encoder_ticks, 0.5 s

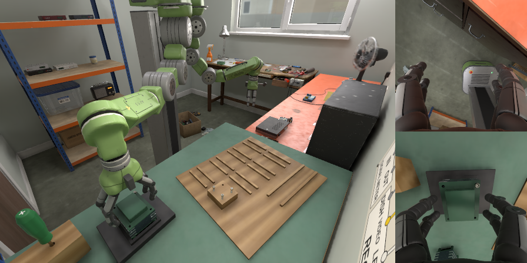R joints 88 33 44 25 134 127 -12, 96 -768 951, -1 0 -100, 53 85 0, 90, tips 19 -53 147, 18 53 147, -18 53 147, -18 -53 146. L joints 8 -13 42 81 56 -142 137, 449 251 846, 0 0 -100, 0 -100 0, 126, tips 18 74 147, 18 -74 147, -18 -74 147, -18 74 147. Torso joints 733. Base. Camera 349 -1036 1378, -19 82 -54, 98 21 -3
3052,2420,2554,2330,3576,3498,1914,90,19,-53,147,18,53,147,-18,53,147,-18,-53,146,2143,1895,2529,2973,2682,427,3611,126,18,74,147,18,-74,147,-18,-74,147,-18,74,147,733,0,0,2048

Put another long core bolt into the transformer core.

3053,2430,2597,2294,3554,3532,1892,90,19,-53,146,18,53,147,-18,53,147,-18,-53,147,2143,1903,2513,2983,2685,424,3613,126,18,74,147,18,-74,147,-18,-74,147,-18,74,147,734,0,0,2048
